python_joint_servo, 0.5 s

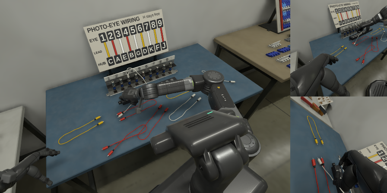R joints 93 40 -87 108 48 -59 41, 568 -88 108, 31 -6 -95, 80 56 23, 9, tips 17 30 106, 18 64 108, 6 43 74, -10 40 65, -22 39 59. L joints 89 83 -73 98 123 -68 -6, 431 349 162, -21 -42 -88, -89 45 0, 96, tips 15 12 123, 21 -106 124, 4 -106 125, -13 -107 122, -28 -104 102. Torso joints 242. Base. Camera 27 141 785, 57 -36 -74, -59 -81 -6
right.servo_j([1.621, 0.704, -1.514, 1.886, 0.830, -1.025, 0.716])
right.gripper.move(0.009)
right.move_thumb(0.017, 0.030, 0.106)
right.move_index(0.018, 0.064, 0.108)
right.move_middle(0.006, 0.043, 0.074)
right.move_ring(-0.010, 0.040, 0.065)
right.move_little(-0.022, 0.039, 0.059)
left.servo_j([1.554, 1.456, -1.275, 1.716, 2.147, -1.192, -0.096])
left.gripper.move(0.096)
left.move_thumb(0.015, 0.012, 0.123)
left.move_index(0.021, -0.106, 0.124)
left.move_middle(0.004, -0.106, 0.125)
left.move_ring(-0.013, -0.107, 0.122)
left.move_little(-0.028, -0.104, 0.102)
torso.move(0.242)
base.move(0.000, 0.000, 0.000)

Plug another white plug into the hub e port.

right.servo_j([1.470, 0.635, -1.418, 1.655, 1.074, -0.898, 0.948])
right.gripper.move(0.010)
right.move_index(0.018, 0.064, 0.107)
right.move_middle(0.006, 0.043, 0.073)
right.move_ring(-0.010, 0.040, 0.066)
right.move_little(-0.021, 0.040, 0.059)
left.servo_j([1.554, 1.456, -1.275, 1.718, 2.147, -1.191, -0.096])
